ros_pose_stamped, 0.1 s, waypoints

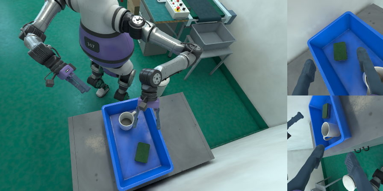R 483 223 1108, 0 79 -62, 1 -62 -79, 46. L 492 560 1117, 63 36 -69, 40 -91 -11, 88. Camera 680 551 1693, -47 -11 -88, -46 88 14
right_pose: {position: {x: 0.4833, y: 0.2227, z: 1.1083}, orientation: {x: -0.899, y: -0.003, z: 0.000, w: 0.438}}
right_gripper: {position: 0.0464}
left_pose: {position: {x: 0.4925, y: 0.5595, z: 1.1173}, orientation: {x: -0.903, y: -0.170, z: -0.372, w: 0.130}}
left_gripper: {position: 0.0879}

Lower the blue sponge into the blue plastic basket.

finished: true
